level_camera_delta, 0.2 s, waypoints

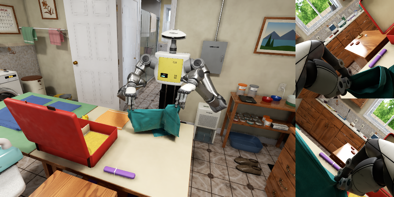R -88 471 907, -3 94 -35, -6 -35 -94, 0, tips 18 46 135, 27 54 136, 7 54 135, -11 46 60. L 202 392 810, -20 94 -28, 57 34 75, 0, tips 19 -53 131, 29 -60 137, 5 -42 130, -11 -51 131. Base. Camera 1497, 2 40 92, 100 -4 0

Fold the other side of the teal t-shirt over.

R498470489491501500501t505538481i493481491m498484490r500499501 L498469489493498506501t503475486i490528488m500500499r500499500 B500500500
